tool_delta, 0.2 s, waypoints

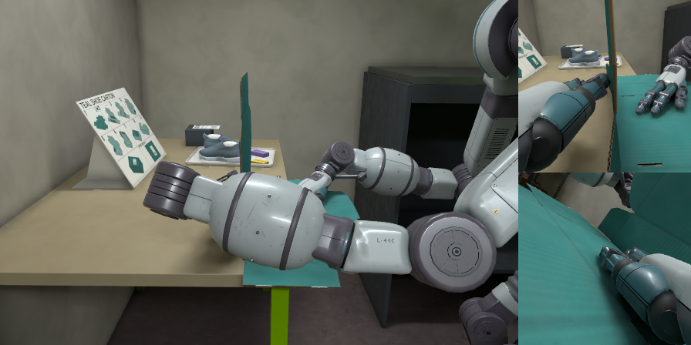R 126 498 1125, -27 92 -28, -63 -39 -67, 37, tips 72 128 92, 38 180 115, 7 191 124. L -49 391 868, 46 83 31, 23 23 -95, 35, tips 73 -128 92, 38 -178 119, 7 -190 126. Base. Camera 1217, 0 29 96, 100 -1 0

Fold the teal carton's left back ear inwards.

R501495507507501500485t501500500i500498504m499485515 L469587458503479506499t500500500i500500500m500500500 B500499500
